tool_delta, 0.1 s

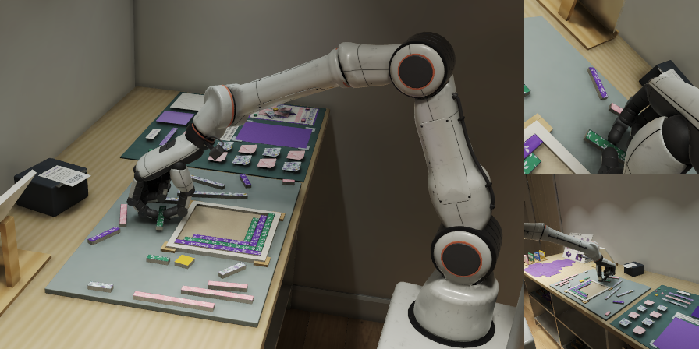R -177 758 1338, 1 100 0, -100 1 -3, 0, tips 25 51 155, 26 81 157, 9 61 96, -14 58 86, -30 58 78. Base. Camera 782, 2 43 90, 100 -6 0

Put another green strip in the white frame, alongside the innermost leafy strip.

R503495488500500508500t501506497i501494497m500500496r500501496l500501497 B500500500
